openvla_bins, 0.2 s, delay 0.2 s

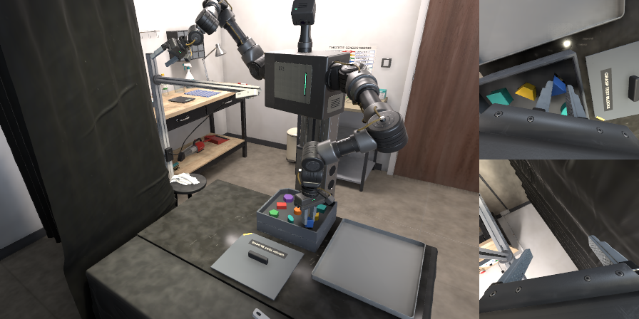R -373 -469 1388, -84 45 30, -33 1 -95, 110. L 265 233 1133, 4 90 43, -90 22 -38, 26. Base. Camera 815, -4 -90 -43

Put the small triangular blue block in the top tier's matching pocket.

128 128 128 128 128 128 255 128 134 131 128 128 128 0 128 128 128
